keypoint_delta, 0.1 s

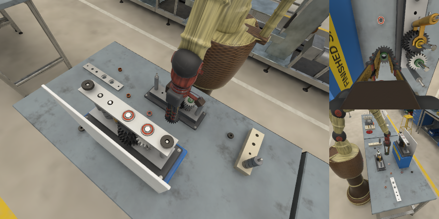R 80 546 307, 0 100 -1, 58 1 82, 25. Base. Camera 675, 7 86 51, 100 -8 0

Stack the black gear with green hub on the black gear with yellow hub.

R498462539515501523485500481 B500500500
